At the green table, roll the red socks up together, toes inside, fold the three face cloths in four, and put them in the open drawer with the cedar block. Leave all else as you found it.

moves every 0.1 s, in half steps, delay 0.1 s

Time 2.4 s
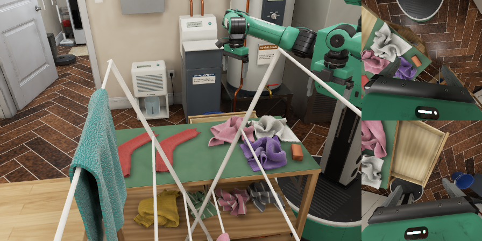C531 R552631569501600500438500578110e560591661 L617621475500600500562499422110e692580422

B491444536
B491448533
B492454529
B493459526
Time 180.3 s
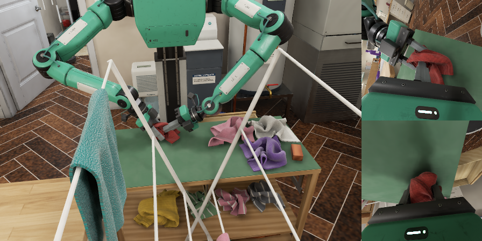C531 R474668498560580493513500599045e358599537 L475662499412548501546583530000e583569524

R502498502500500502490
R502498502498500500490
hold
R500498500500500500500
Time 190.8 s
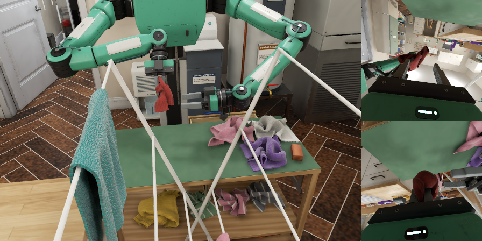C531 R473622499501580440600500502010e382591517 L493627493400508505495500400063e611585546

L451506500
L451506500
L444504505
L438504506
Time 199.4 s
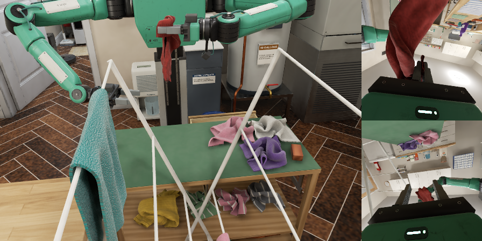C531 R453621494599505488512500599059e341555541 L477561486400500509491500400005e607553537

L507556504
L505554503
L506554501
L506550501
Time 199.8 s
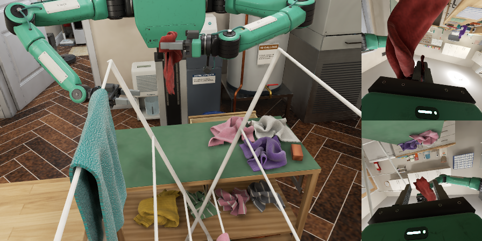C531 R453621494599505488512500599059e341555541 L479573486400500509491500400005e607560537

L505532503
hold
hold
hold
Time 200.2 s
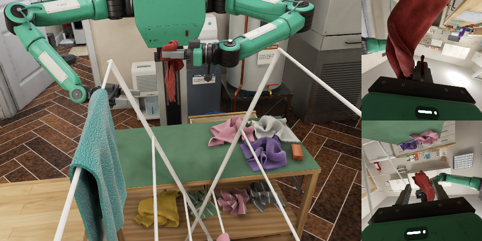C531 R453621494599505488512500599059e341555541 L479578486400500509491500400005e607563538

hold
hold
hold
hold
hold
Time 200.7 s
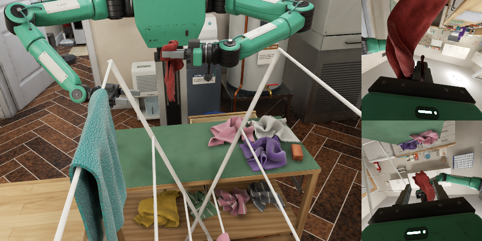C531 R453621494599505488512500599059e341555541 L479578486400500509491500400005e607563538

hold
hold
R511498504494508499503e494522509 L502498498500486500500
R521500506488516500500e485544521 L502498492500472500500
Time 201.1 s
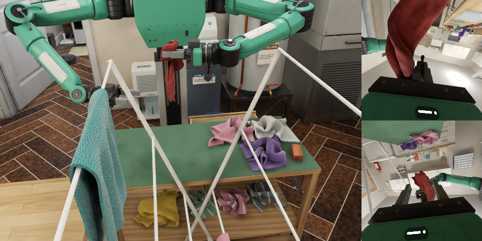C531 R453621494599505487513501599059e341557541 L479578486400500508492500400005e608563538

R523500509486518499500e485548523 L502498490500468500500
R523498509486518497500e492546517 L502498490500468500500
R523498507486518497500e495542513 L504498489500468500500
R524500505486518497503e501538506 L504500489500468500500
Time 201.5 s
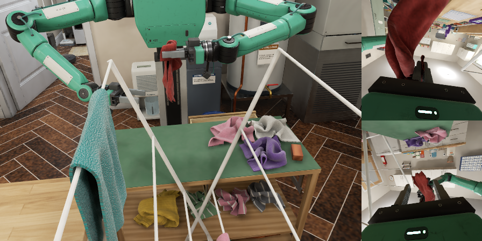C531 R458621495597502474526510596062e338567546 L479578484401500484516500401005e612568542

R524500505486518497500e503542507 L504500491500468502500
R523498507486518497500e505546507 L506498491500468502500
R521498506486518497500 L506498491500468500500
R521498506484518497500 L506498491500468500500
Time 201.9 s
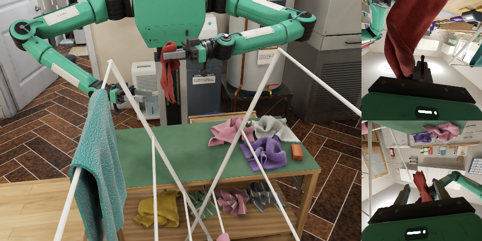C531 R462622496592496461539519590065e338576548 L480578481408499462538500408005e613577546

R521498506484520497500 L506498491500466500500
R521498508486520497504 L506500491500466500500
R521498508486518497500 L506498491500468500500
R521500508486516499500 L506498491500470500500
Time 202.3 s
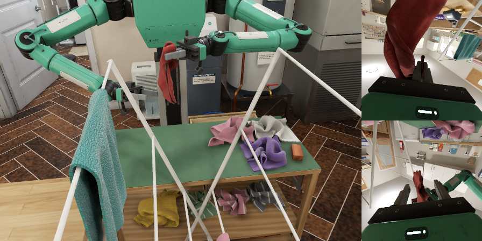C531 R467622497586490450551527582069e341585549 L481578479420500440560500420005e610589547

R515498505e511534506 L505498495500480502500
R505496503496502499500e499534524
Re496536532
R501500504e498536530
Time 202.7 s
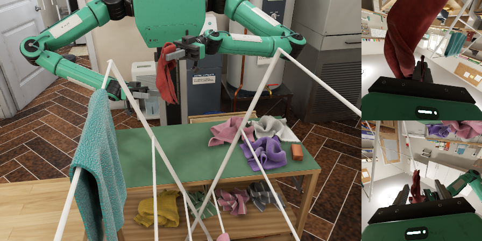C531 R469622498583486446556531577069e341593553 L482578477427499432568500427005e607594547

R502498502e500536531
Re501536533
R502498502e501536533
Re504536531
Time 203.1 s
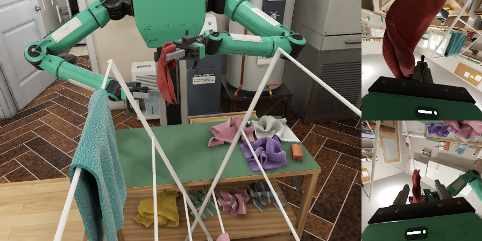C531 R469622498583486446556531577069e341601560 L482578477427499432568500427005e607594547

Re506536532
Re508534530
R504498503e508534530
Re512538531 L502500502500498500500
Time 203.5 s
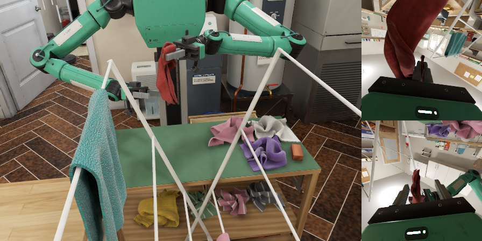C531 R469622498583487445556531577069e342608568 L482578477427499432568500427005e607594547

R509498504494506499500 L504500499500486498500
R517496508485514501500 L505498495500476500500
R513496507459518520500 L505496497500482500500
R505498503431520545500 L504498501500492500500
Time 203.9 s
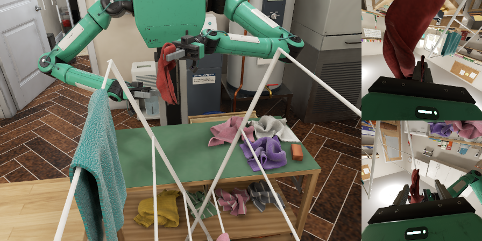C531 R471622499579483442560538570069e347618575 L482578476434500424576500434005e604598547

R502498500420520559500
R502498502418518561500
R501498504416518562500
R502498502416520562500
